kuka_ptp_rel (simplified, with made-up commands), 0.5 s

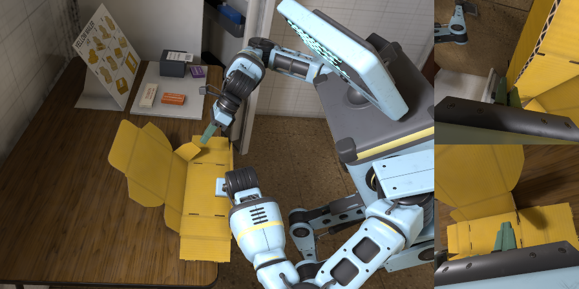R joints 123 38 -82 118 67 -77 81, 542 -84 863, 46 25 -85, 7 -97 -24, 0. L joints 100 45 -70 121 86 -68 162, 445 69 792, 2 -56 -83, 100 2 1, 2. Torso joints 277. Base. Camera 533 767 1577, -3 -76 -65, -100 -3 8

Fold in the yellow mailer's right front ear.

R: PTP_REL {A1 -3.32, A2 14.09, A3 2.52, A4 13.37, A5 14.03, A6 0.37, A7 -1.60}
L: PTP_REL {A1 -0.18, A2 0.07, A3 -0.06, A4 -0.15, A5 0.00, A6 0.14, A7 -0.25}
L: GRIP(0.0)
SET_torso({t1 1.1})
